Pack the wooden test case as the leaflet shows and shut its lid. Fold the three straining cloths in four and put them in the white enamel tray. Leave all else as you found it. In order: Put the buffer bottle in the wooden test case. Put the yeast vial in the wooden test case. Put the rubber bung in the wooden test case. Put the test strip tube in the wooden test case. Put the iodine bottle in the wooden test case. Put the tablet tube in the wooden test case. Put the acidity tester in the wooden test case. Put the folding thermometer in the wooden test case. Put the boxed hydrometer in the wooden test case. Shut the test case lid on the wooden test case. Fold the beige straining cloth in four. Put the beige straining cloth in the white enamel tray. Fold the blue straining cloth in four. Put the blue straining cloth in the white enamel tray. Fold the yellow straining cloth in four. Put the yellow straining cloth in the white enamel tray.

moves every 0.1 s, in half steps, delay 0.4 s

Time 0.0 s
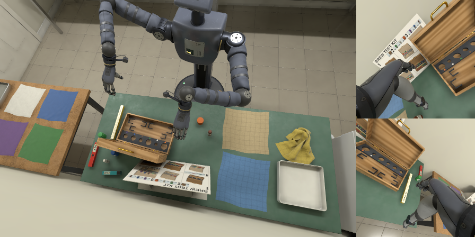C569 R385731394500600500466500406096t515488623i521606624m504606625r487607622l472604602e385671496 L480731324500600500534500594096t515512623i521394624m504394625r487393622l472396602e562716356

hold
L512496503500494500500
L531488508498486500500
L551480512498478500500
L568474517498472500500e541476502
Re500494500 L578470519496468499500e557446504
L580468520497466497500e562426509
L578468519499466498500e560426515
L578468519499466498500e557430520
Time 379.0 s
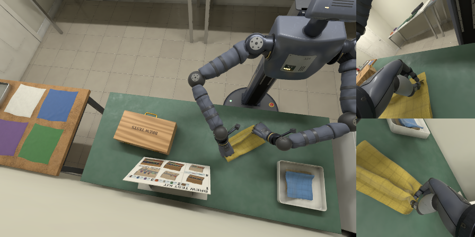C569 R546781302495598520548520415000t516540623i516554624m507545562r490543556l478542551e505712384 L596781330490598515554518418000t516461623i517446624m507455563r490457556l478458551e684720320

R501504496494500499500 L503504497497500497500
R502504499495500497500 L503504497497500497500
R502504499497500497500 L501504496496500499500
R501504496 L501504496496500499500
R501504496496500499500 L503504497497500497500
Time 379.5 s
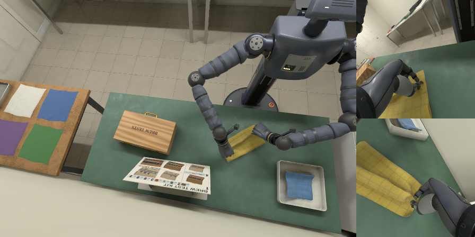C569 R546782301497599516549516414000t516540623i516554624m507545562r490543556l478542551e505712385 L597782328493599511554514417000t516461623i517446624m507455563r490457556l478458551e684719319

L502504499
R500502500
hold
hold
hold
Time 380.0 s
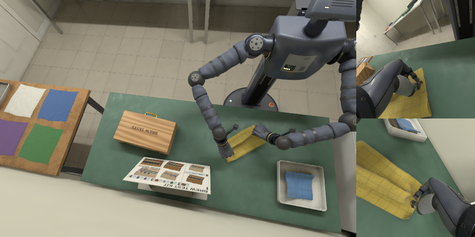C569 R547783300499599513549512414000t516540623i516554624m507545562r490543556l478542551e505713386 L597783327495600508555510417000t516461623i517446624m507455563r490457556l478458551e684718319

R500500500499500498500 L502500500498500500500
hold
R500500502498502500500 L500500498498502500500
R500500500498502500500
R500500500497500497500 L500500500499502498500
R500500500497500497500
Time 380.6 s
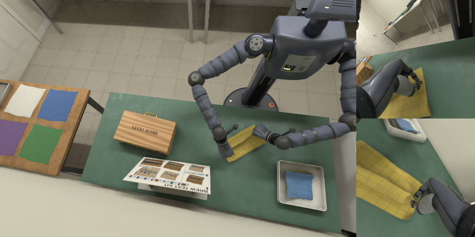C569 R547783300499599512549510413000t516540623i516554624m507545562r490543556l478542551e505714386 L597783327495600507555509417000t516461623i517446624m507455563r490457556l478458551e684718319

L500500500498500500500
R500500500498502500500 L500500500496500499500
R500500500496502499500
L500500500498502500500
R500500500497500497500
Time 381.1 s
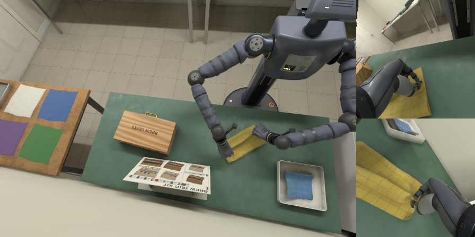C569 R546783300501600509548508413000t516540623i516554624m507545562r490543556l478542551e504714387 L597783327496600506554507416000t516461623i517446624m507455563r490457556l478458551e683718319

L500502500499502498500
R500502502498502500500
R500500502496502499500 L501500502498502500500
R500500500 L502500500496502499500
R500500500499500498500 Le497490497
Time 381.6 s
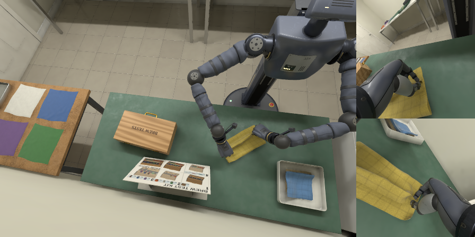C569 R547784300503600507548505412000t516540623i516554624m507545562r490543556l478542551e504714388 L597784327497600504553505415000t516461623i517446624m507455563r490457556l478458551e683717319

R500500500497502497500
R500500500 L500502502499502498500
R502500500498500500500
R500502500498500500500 L500500500498500500500
R500502500497502497500 L502502499498500500500
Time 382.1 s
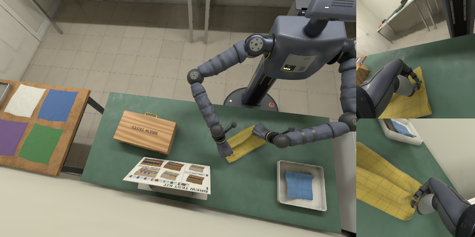C569 R546784300504600504547502412000t516540623i516554624m507545562r490543556l478542551e504714389 L598784327498600502552502414000t516461623i517446624m507455563r490457556l478458551e682716318

R500500500 L502502499498502500500
hold
hold
hold
hold
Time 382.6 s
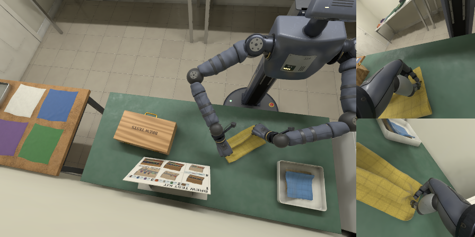C569 R546784300506600501546499411000t516540623i516554624m507545562r490543556l478542551e503714391 L598784327500600500551501414000t516461623i517447624m507455563r490457556l478458551e681715318

L500502502
R500502500
R500502500498500500500 L500502500
hold
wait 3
L500502500
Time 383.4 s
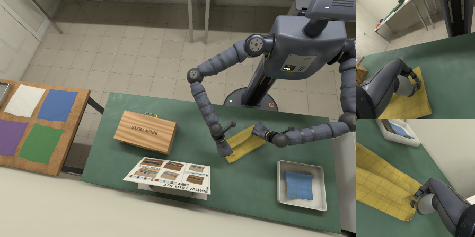C569 R546784300506600500546498411000t516540623i516554624m507545562r490543556l478542551e503714391 L598784327500600500550500414000t516461623i517447624m507455563r490457556l478458551e681715318

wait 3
R500500502t500503499i501497499m500500501r500500501 L500502502t500497499i500503499m500500501l500500501
R499500506t499495500i499505500m500500504r500499502l500500502 L497502505t500504501i499495501m500502504r500502503l501502504
R496500507t499487501i499512501m500498509r500499505l501498504 L496502507t499512501i498487501m500501506r500502507l501502506
R496500507t499485501i498514501m500499506r500498507l501498507 L496502507t499514501i498485501m499501508r500501505l501502506
R496500507i499510501r500498506 L496500507i499487501r500500503l500501504
R496500507t500495501m500500502r500499504l500499504 L496500507t500507501i499491501m500500505r500500502
R496500507t500497501 L496502507t500505501i499493501m500500502l500500502
R498502508m499500502r500500501 L496502507r500500502
R496502507m499500502r500500501 L496502507t501502500r500500502
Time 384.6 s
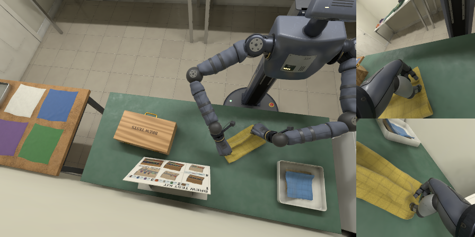C569 R546784301506600500545497411010t515529624i515565625m507544570r490541561l479540556e503714393 L597784328500600500550500414009t515471624i516437625m507456570r490459562l479460557e681716318

R496502509t500498500m500500502 L496504507
Rm500500502 L497504505i500498500
L499504504t500498500i500501500
R500504500 Lt500493499i500506499m500500499r500500499l500500499
Lt501488498i501510498m500500497r500500497l501500497
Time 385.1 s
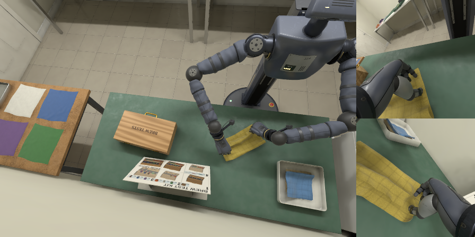C569 R545784303506600500546497411017t515524624i515569625m506543572r490540566l478539560e502713394 L596784330500600500550500414020t515478625i515429625m506457574r490459565l478461560e680716318

Li501510498m500500497
Li501505499m500500497r500500497l501499497
Rt500499501 Lt499500500i500500501m500500497r500500497
Lm500500497l500500498
L500500500l500500498
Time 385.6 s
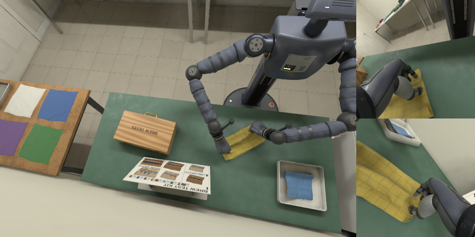C569 R545784304506600500545497411018t515524624i515570625m506543574r490540566l478539560e502713395 L596785331499600500550500414012t515472624i515434625m506457572r490459564l479461559e680716319

Lt500503501i499496501l500500499
Lt500508501i499491501m500500502r500500502l500500502
Lt500513501i499487501r500502503l500501504
Lt500512501i499488501m500500502r500502503l500501504
Lt500510500i500490500m500500502r500500502
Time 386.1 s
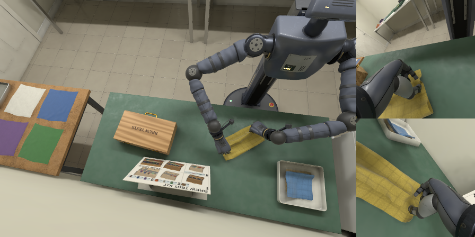C569 R545784304506600500545498411018t515524625i515570625m506543574r490540566l478539560e502713395 L596785331500600500550500414006t515468623i516439624m506457568r491459560l479460555e680716319

Rt500499500 L500504498499500498500t500507500i500492500m500500502r500500502l500500502
Lt500506500i500493500m500500504r500499501
L500502500500500500500t500505500r499499501
Lt500502500r499499501
Rt499499500 Lt500498500i500499500
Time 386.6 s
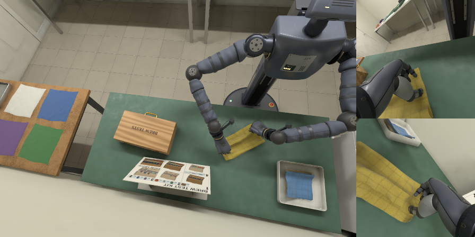C569 R545784304506600500545498411018t515524625i515570625m506543574r490540566l478539560e502713395 L596784331500600500550500414024t515480624i515427625m506457570r491461564l479461559e680716319

L498502500t500491500i500506500m500500499r500500499l501500498
L498502501t501487499i501511499m500500497r500500497
Rt500499499 L497502503l501500497
L497502503m500500497r500500497
L497502503t500498500m500500497r500500497l501500497
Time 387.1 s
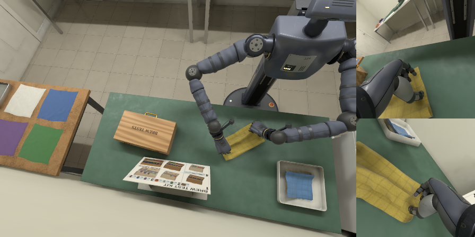C569 R545784304506600500545498411018t515524625i515570625m506543574r490540566l478539560e502713395 L596784331500600500550500414031t515485624i515422625m506457574r490460566l478461560e680716319

R500502500 L499500504t499500501i499500501m500500497
Ri500498500 L499500504i499499501m500500497r500499498l500499498
Rt500504500i500494499m500500499r500500499l501501499 Lm500499499r500498500
Rt501508499i501490498m500500497r500500497l501500497 Lt500499500i500500501m500500501r500499501l500499501
Rt500500501i500502500m500500499r500500499l501500499 Lm500500503r500500502l500500502
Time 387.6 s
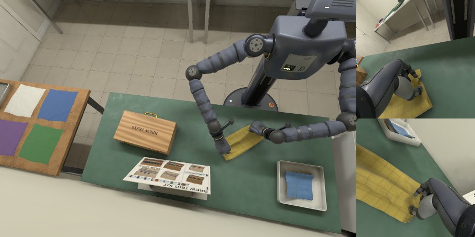C569 R545784304506600500545498411018t515524623i515570625m506543574r490540566l478539560e502713395 L595785332500600500550500414013t516473623i516433624m506457570r490460561l479461556e679716319

Rm500500502r500500501l500500501 Lr500500502
Rt499495502 Lt500499500m500500502r500500502
Rt499495501 Lm500500502l500501501
Rt500495501 Lt500499500i499500500
R498500501 L500490500500498500500r500500501l501500501
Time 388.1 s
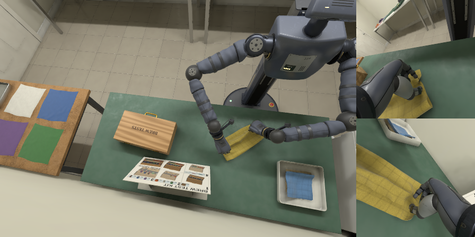C569 R545784304506600500546498411010t516528623i516563624m506543572r490540564l479539558e502713395 L595784332500600500550500414013t515473624i516433625m506457569r490459561l479460556e679716319

R498498501t500496500 L500476500500496500500t500502500i500498500m500500502r500500502l501500502
R500494500502500500500 L500468498500490500500t500504500i500497500
R502490500 L502468500500484500500m500500502r500500502l500500502
R502488499t500501500 L502478500500478500500m500500502
R500488498500500502500t500502500 L504488499500476500500r500501501
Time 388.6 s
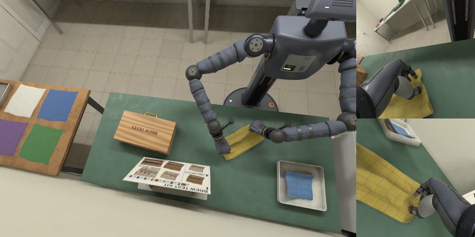C569 R544784304506600501545498411018t515523625i515569625m506543575r490540566l479539559e502713395 L595783332500600500551500414012t515472624i515433625m507457571r490459563l479461557e679716318

R500488500 L504492499500476500500e522486495
R500488500 L504492499502474500500e522484495
R500488500502500500500t500501500 L504494499500474500500
R500490498 L504494499500476500500
R500490498 L504492501500476500500
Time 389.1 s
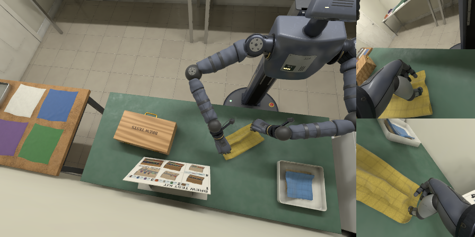C569 R544782304505600501546499411019t515523625i515569625m506543575r490540566l479539559e501712395 L596777332500600500566499425017t515476624i515430625m507457574r490460566l479461560e685712317

R500490498 L504494501500476500500
R500488498502500500500 L504494501500476502500
R499490498501502502500 L504492499500474502500
R499490496501504502500 L504492499500474500500e509474496
R500490498502504500500 L504494499500476500500
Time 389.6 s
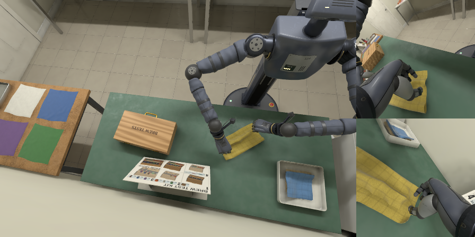C569 R544779304505600502546500411018t515524625i515569625m506543575r490540566l479539559e501711395 L597775332500600500582500443017t515476624i515430625m507457574r490460566l479461560e690708316

R501490496502504500500 L504494501500476500500
R501492496 L504492501500474500500
R501492496502502500500 L504492501500474500500
R501490496504504501500 L504494499500476500500
R501490496 L504494499500476500500
